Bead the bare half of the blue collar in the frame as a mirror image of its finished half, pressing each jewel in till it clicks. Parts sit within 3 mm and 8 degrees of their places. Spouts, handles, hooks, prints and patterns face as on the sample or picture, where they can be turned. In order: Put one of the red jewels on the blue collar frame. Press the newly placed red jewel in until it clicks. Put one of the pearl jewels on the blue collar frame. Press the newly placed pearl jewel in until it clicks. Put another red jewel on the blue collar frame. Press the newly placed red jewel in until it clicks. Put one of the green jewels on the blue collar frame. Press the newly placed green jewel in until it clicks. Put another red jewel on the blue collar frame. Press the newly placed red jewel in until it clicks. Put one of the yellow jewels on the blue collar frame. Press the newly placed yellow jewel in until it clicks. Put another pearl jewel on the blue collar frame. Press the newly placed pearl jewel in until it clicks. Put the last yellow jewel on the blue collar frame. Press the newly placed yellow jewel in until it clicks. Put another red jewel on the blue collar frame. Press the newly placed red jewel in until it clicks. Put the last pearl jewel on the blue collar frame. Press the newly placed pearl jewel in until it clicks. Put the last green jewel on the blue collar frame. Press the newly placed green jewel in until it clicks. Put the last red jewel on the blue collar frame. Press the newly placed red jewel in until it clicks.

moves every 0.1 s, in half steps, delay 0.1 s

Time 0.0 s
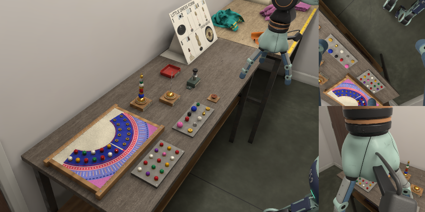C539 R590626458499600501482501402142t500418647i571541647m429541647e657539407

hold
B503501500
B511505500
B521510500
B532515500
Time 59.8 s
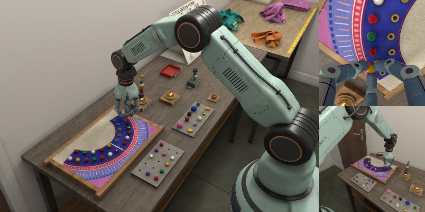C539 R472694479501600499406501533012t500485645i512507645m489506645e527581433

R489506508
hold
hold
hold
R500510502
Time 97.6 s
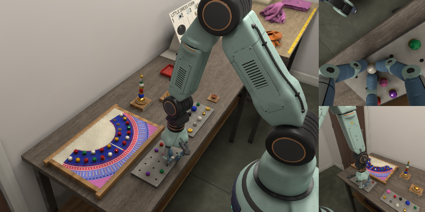C539 R519707433500600500401500511013t500485645i512507644m488507644e538561417

hold
hold
Rt500506497
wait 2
R498496500t500505498i492496496m507496496
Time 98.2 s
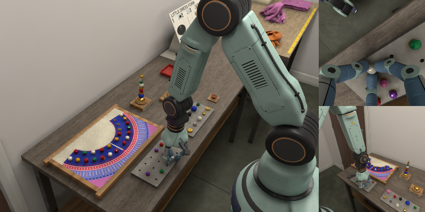C539 R519707433501600500401501511011t500486644i512506644m488506644e538561417

R496486501t500504499i493497497m506497497
R494466503m506498498
R489448508500502500500i494498498m505498498
R467444521500504500500t500504499i495498498
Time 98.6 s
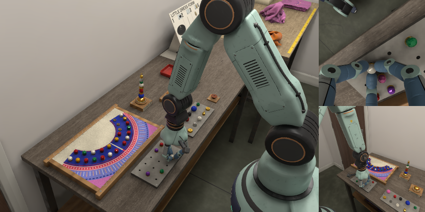C539 R518703433500600500401500511012t500486645i512506644m488506644e540559415

R443454537500506500500t500503499
R424472547500506500500
R417488552500506500500
R417498552500508500500m505498498
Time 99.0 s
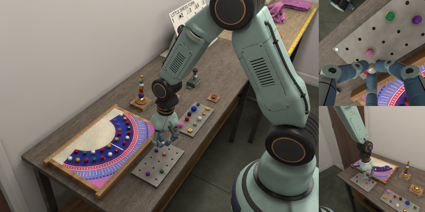C539 R507693440500600500401500515012t500486645i512507645m488507645e543556414

R415500553500508500500
R415502553500508500500
R415502553502508500500
R419502552502508502500
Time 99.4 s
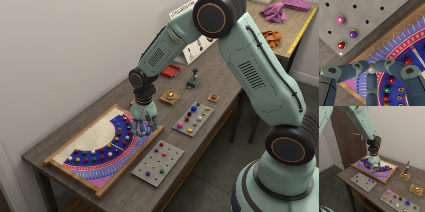C539 R487693453501600499402501522012t500486645i512507645m488507645e532567421

R420502550500508502500
R430504545500506502500
R445508536500504502500
R465510523500504502500m505499498
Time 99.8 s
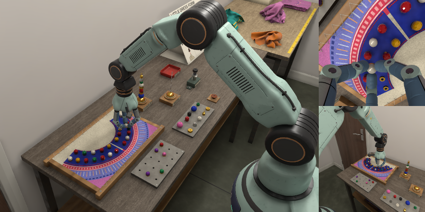C539 R472693462501600500404501526012t500486645i512507645m488507645e527576425

R481510511
hold
R498502500
R500500500
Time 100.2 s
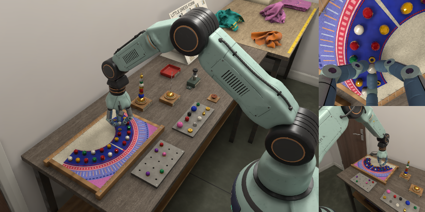C539 R467695465500600499404501528012t500486645i512507645m488507645e524581427

Ri495498498
R500502500
R500510500m504498498
R500518500
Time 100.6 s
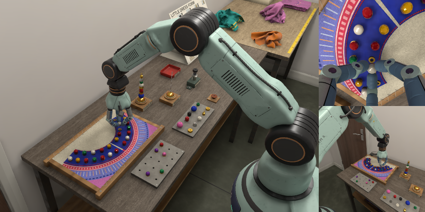C539 R467696465500600500404500528012t500486645i512507645m488507645e524581427

R500522500
R502522500
R500516500
R500510500
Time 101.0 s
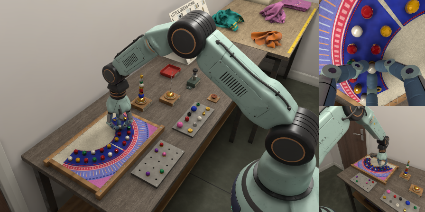C539 R467700465500600500404500528012t500486645i512507645m488507645e523583428

R500506500
R500504500
hold
hold
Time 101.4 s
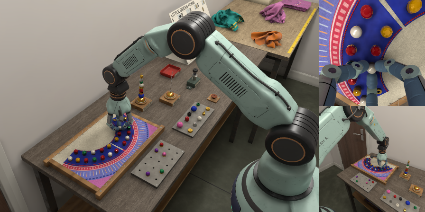C539 R467701465500600500404500528012t500486645i512507645m488507645e522584428

hold
Rt500502499i496499498m504499498
Rt500501500i499500500m501500500
Rt500499500i501500500m499501500
Rt500497500i502501500m498501500
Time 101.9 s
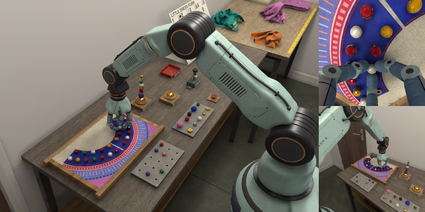C539 R467701465500600500404500528013t500486645i512507645m487508645e522584428

Ri502501500m498501500
hold
R500498500t500498500i502501500
R500490500t500498501i502501501m498501501
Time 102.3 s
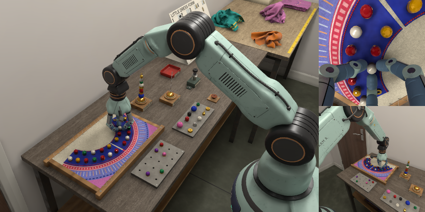C539 R467701465500600500404500528018t500483645i514508645m486509645e522584428

R500482500t500502501i498499501m501499501
R500482500i498499501
R500488500t500504501i497498501m503498501
R500494500t500504500i496498500m503498500
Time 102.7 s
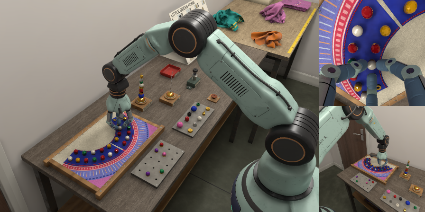C539 R467698465500600500404500528015t500485646i513508647m486508646e523582427

R500496500t500505500i496497500m504498500
Rt500505500i495497500m504498500
R500502500t500505500i496497500m504498500
R500504500t500505500i495497500m504498500
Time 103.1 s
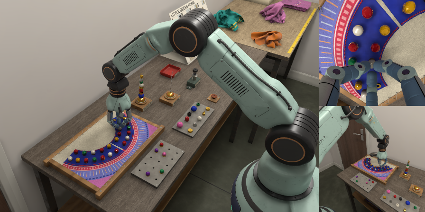C539 R467697465500600500404500528006t500490647i509505647m490506647e523582427

R500504500t500505500i495497500m504497500
R500508500t500504500m504497500
R500512500t500502500i498499499m503498500
R500514500t500507496i490494494m508495495
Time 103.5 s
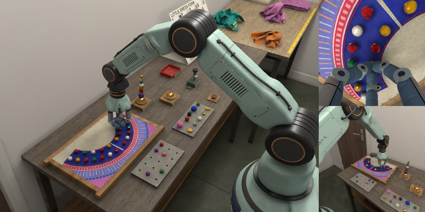C539 R467698465500600500404500528000t500493648i507504648m492504648e523582428

R500520500
R500522500i490494494
R500524500
hold
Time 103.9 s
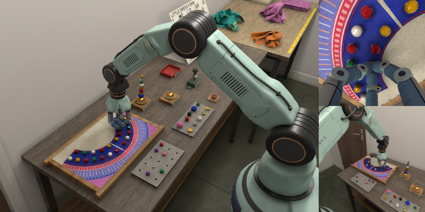C539 R467699465500600500404500528001t500493647i507505648m492505647e523583428

R500524502500502498500
hold
hold
R500510500
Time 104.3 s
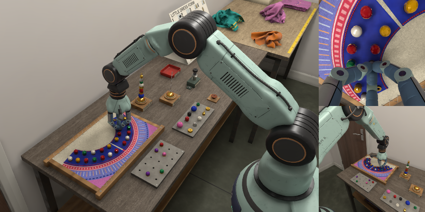C539 R467699465500600500404500529001t500493646i507505648m492505647e523583428

R500496500t500505498i493495496m506496497
R500488500t500501500i498498499m502498499
R504482497t500498500i501500500m499501500
R516476484500498500500t500488500i511506500m490506500
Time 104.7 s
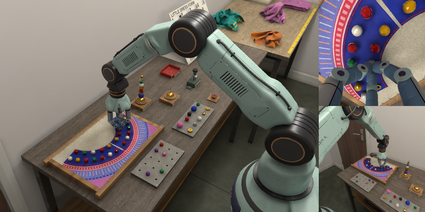C539 R467698465500600500404500529000t500493647i507504648m492504647e523582427

R528474468i510505499m491505500
R543480449500496500500
R557490435500494500500t500496500
R562496428500494500500i501501500
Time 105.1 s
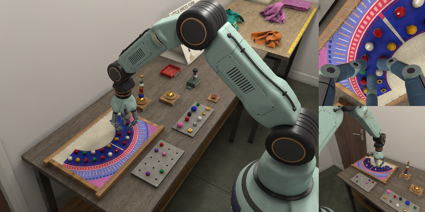C539 R474693457500600500404500526021t500482647i516509647m484509647e527574423

R564498426500494500500
R564498428500492498500
R564500426500492498500
R562500428498492498500m500500499
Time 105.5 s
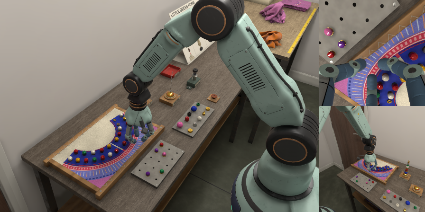C539 R488693441500600501402500521022t500481647i516510647m483510647e534563415

R564500426498492498500
R562504428500492500500
R559510433500494500500
R549518444498494498500
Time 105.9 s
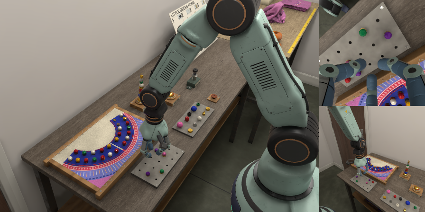C539 R502694425500600501401500515022t500481647i516510647m483510646e541556407

R538526458498494498500
R521526477
R507518491500498500500
R502510498
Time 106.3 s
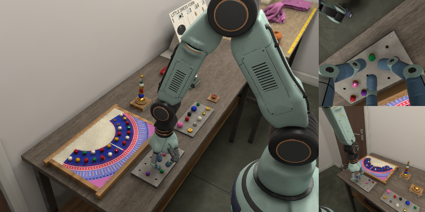C539 R509699417500600500401500512022t500481647i516510647m483510646e540556404

hold
hold
R500500500
R500502500
R500514498
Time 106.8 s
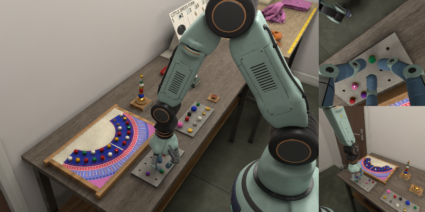C539 R509699417500600500401500512022t500481647i516510647m483510646e539556405

R500526498
R500530500
R500526500
R500522500
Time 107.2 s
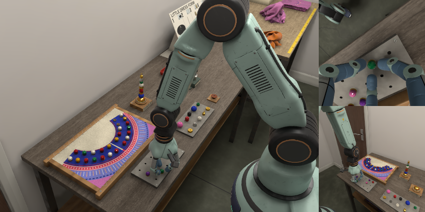C539 R509705417500600500401500512022t500481647i516510647m483510646e535559406

R500516500
hold
hold
Rt500503500i498499500m503499500
Rt500504498i496497498m504498498
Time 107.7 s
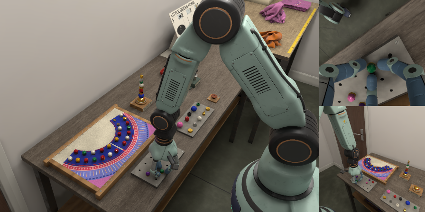C539 R509706417500600500401500512022t500481646i516509646m483509646e533561407

Rt500508497i491494496m509495496
Rt500510495i487492493m512493493
R498506500m510494495
Rt500507497i491495495
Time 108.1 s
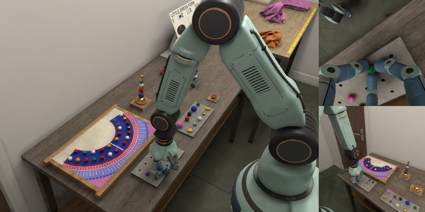C539 R509707417500600500401500512011t500485644i511506644m489507644e533562407

hold
hold
R498494500t500506498i493496496m507496496
R498480500t500505498i494497497m506497497
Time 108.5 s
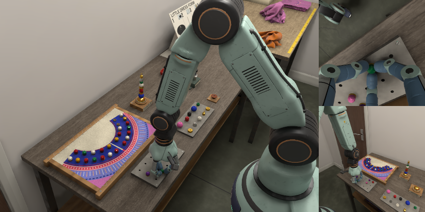C539 R509707417500600500401500512011t500486644i511506644m489507644e533562407

R495456507t500504499m505497498
R486440518i495498498m504497498
R466444543500502500500
R445460567500504500500t500504498i496498498m504498498
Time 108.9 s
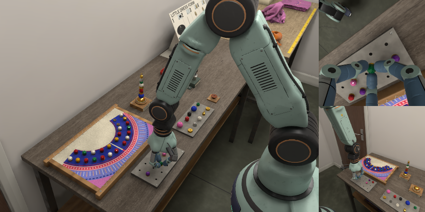C539 R507697420500600500401500512012t500485645i511506644m488507644e539556405

R433480582500506500500
R432494587500506500500t500503498
R431500585500506500500
R432500587500506500500
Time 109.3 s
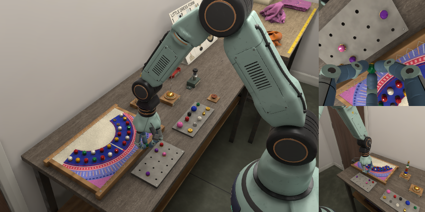C539 R492693437500600500401500516012t500485645i512507644m488507644e538559411

R432502587502506500500t500503499
R431502585502506500500
R431502585500504502500i496498498
R433502584500504502500
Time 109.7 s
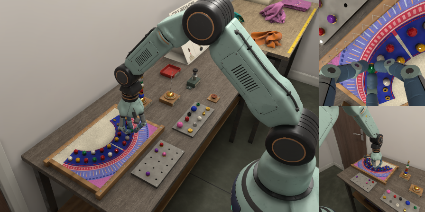C539 R477693456501600499402501520012t500485645i512507644m488507644e530569420

R442504573502506502500
R452506559
R468508541502502502500
R481510523500502502500
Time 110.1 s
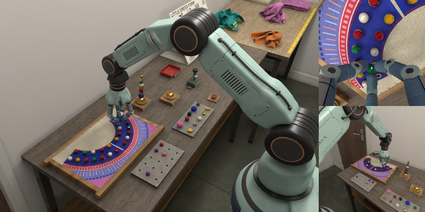C539 R466694471501600500403501523012t500485645i512507644m488507644e524582429

R491506509
hold
R500500500
hold
R500502500
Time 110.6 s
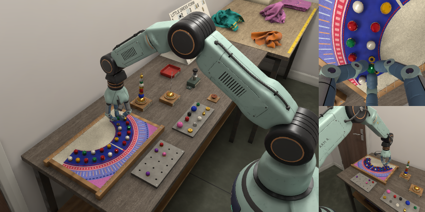C539 R464695473500600500403500524012t500485645i512507644m488507644e523585431

R500512500
R498520498
R498524498
R500522500
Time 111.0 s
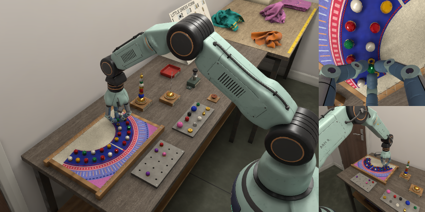C539 R464698473500600500403500524012t500485645i512507644m488507644e522586431

R502516500
R500508500
R500506500
hold
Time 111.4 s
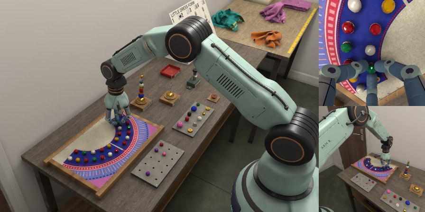C539 R464701473500600500403500524012t500485645i512507644m488507644e522588432

R500502500
hold
hold
Rt500502499i498499499m502499499
Rt500499500i499500500m501500500
